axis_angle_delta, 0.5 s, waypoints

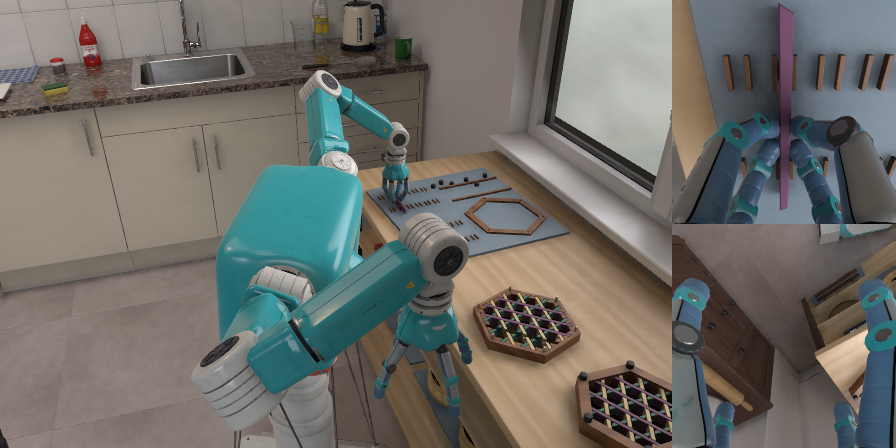R 302 -445 345, 0 0 -100, 83 56 0, 126, tips 0 -73 123, 72 0 123, 0 72 123, -72 0 123. L 191 663 31, 1 0 -100, 29 96 0, 13, tips 0 14 123, 12 0 125, 0 -12 125, -13 0 124. Base. Camera 293 -1094 974, -14 85 -51, 99 15 -3

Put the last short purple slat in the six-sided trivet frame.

right position: 0.0 0.0 0.0; thumb: 0.0 0.0 0.0; middle: 0.0 0.0 0.0
left position: 0.1 -0.2 1.9; gripper: 0.0; thumb: 0.0 -1.4 -0.8; index: -1.8 0.0 -1.2; middle: 0.0 1.8 -1.2; ring: 1.8 0.0 -1.2
base: 0.0 0.0 0.0
